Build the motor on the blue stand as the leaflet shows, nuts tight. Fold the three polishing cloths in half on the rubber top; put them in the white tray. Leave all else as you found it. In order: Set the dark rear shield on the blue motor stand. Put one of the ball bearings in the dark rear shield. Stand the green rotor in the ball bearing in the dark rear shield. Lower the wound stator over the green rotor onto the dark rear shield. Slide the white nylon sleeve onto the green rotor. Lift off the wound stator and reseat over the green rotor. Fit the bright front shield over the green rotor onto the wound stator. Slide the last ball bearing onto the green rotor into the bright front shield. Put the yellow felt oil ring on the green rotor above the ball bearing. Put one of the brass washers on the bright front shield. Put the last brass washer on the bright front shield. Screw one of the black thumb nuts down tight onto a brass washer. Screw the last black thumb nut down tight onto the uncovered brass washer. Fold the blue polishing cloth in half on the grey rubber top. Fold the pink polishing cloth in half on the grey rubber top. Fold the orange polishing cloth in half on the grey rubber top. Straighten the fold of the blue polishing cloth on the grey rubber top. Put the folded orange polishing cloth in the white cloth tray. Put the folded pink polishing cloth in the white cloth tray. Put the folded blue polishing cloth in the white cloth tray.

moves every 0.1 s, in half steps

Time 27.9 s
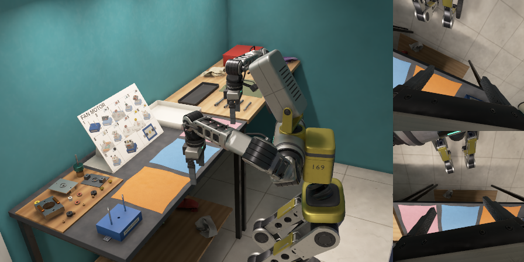C528 R526682609500600500475500403110e562641670 L485703538500600500475500403110e534650484

hold
B502500505
B509500516
B518500532
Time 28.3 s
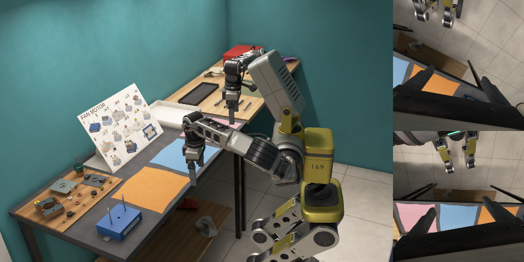C528 R524682608500600500478500402110e559641670 L485702535500600500478500402110e534650484

L498502498 B526501547
B532502558
R498500498 B535502566
R498500498 B537502569
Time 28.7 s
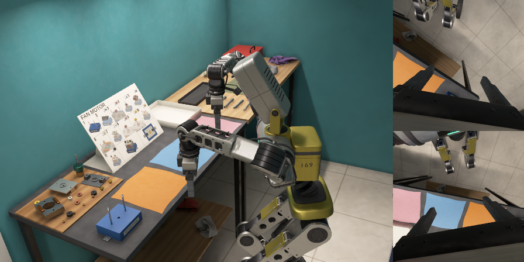C528 R505682597500600500496500400110e531641666 L481703519500600500496500400110e538650478

B536502568
B534502563
B529502554
B522502541
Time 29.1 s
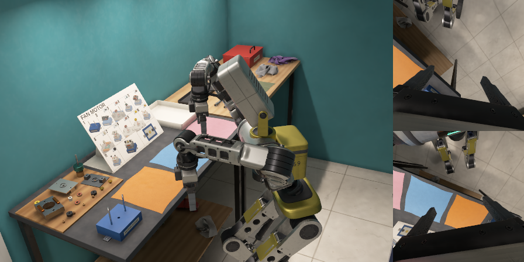C528 R490682584500600500514500401110e501641655 L479703502500600500514500401110e544650472

B514501526
B506500511
R502500504 L500498502
B500500501
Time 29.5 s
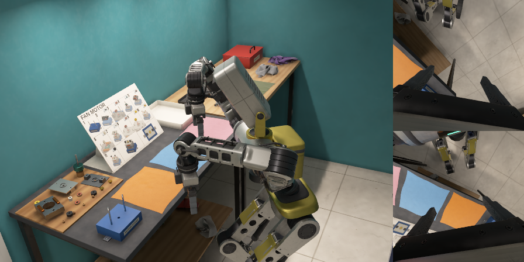C528 R487682581500600500518500402110e494641652 L480702499500600500518500402110e546650471

B501500504
L498502500 B503500506
B504500507
B505500508
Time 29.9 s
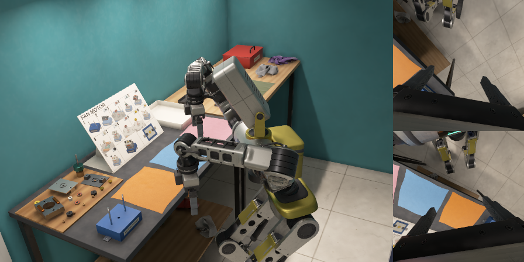C528 R486682580500600500519500402110e492641651 L480703498500600500519500402110e546650471

B505500509
B506500511
B507500512
B507500513
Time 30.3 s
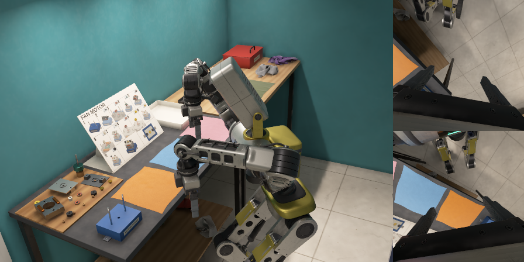C528 R484682577500600500523500403110e488641648 L480703495500600500523500403110e547650470

B507500514
B508500515
B509500515
L500500500 B509500516
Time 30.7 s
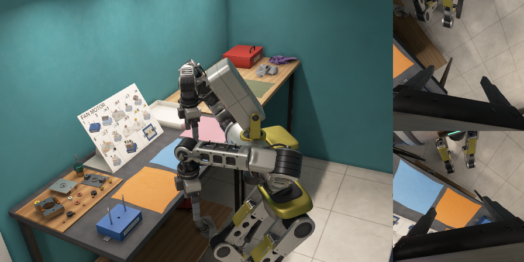C528 R480682573500600500527500404110e481641644 L480703491500600500527500404110e549650469

B509500517
B509500517
B509500517
B509500518
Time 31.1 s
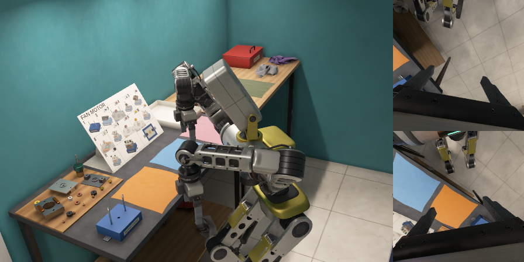C528 R477682568500600500532500405110e474641640 L482702486500600500532500405110e551650468

B510500518
B510501517
B509501517
B509500517
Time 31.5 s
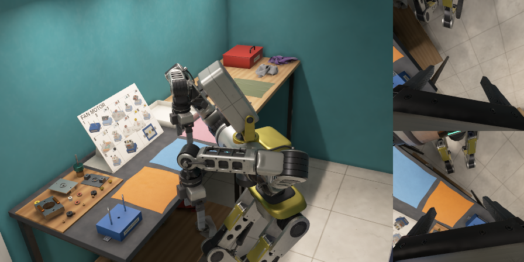C528 R474682563500600500537500407110e467641634 L483703481500600500537500407110e553650467

B509500516
B508500515
B508500515
B507500514
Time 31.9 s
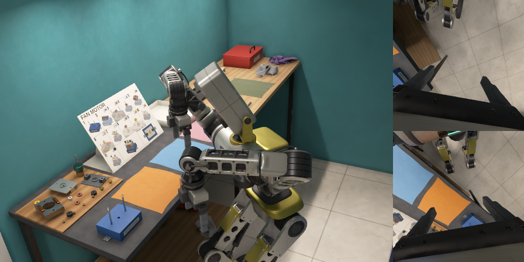C528 R472682559500600500541500409110e461641629 L484702478500600500541500409110e555650466

B507500513
B506500512
B506500510
B505500509
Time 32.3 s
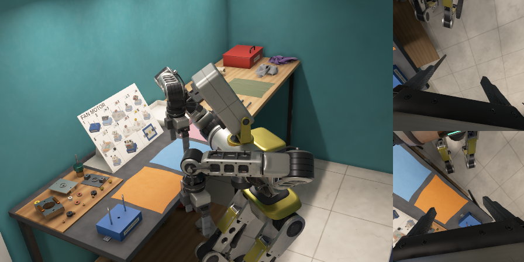C528 R470682555500600500545500410110e457641625 L485702474500600500544500410110e557650465

B504500508
B503500506
B503500505
hold
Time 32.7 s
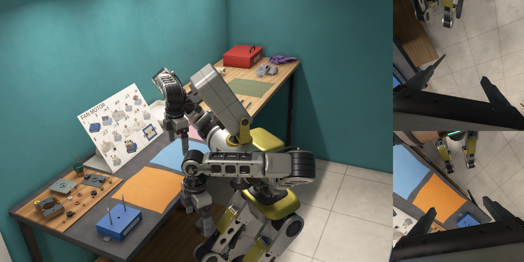C528 R469682553500600500546500411110e455641623 L486702473500600500546500411110e557650465

B501500502
hold
hold
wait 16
B500500504
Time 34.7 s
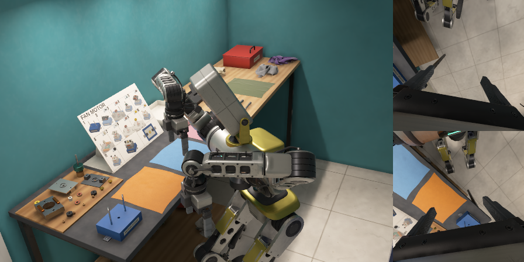C528 R469682553500600500546500411110e454641622 L486702472500600500546500411110e558650465

B500500516
B500500533
L502500498 B500500549
B500500558
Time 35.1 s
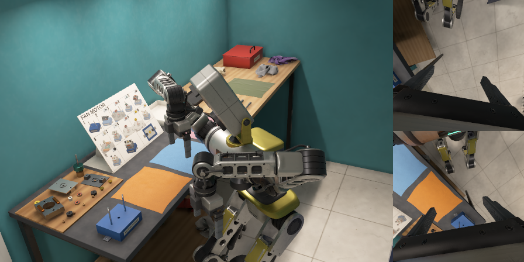C528 R471682547500600500554500416110e450641615 L495702468500600500554500416110e567650467

R502500498 B500500560
B500500554
R500500500 B500500542
B500500524
